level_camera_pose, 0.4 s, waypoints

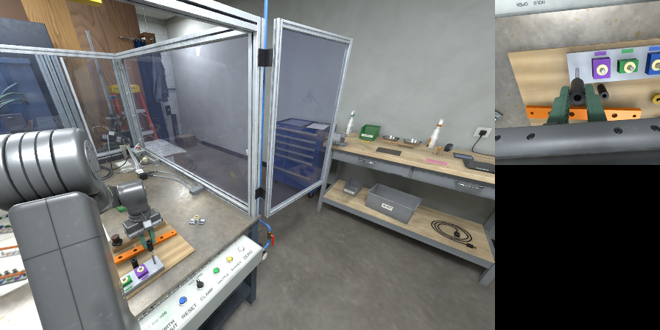R -372 560 513, 0 100 0, -67 0 -74, 20. Base. Camera 707, 0 42 91, 100 0 0
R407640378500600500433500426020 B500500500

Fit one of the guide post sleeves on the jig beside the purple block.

R407645378500600500433500426010
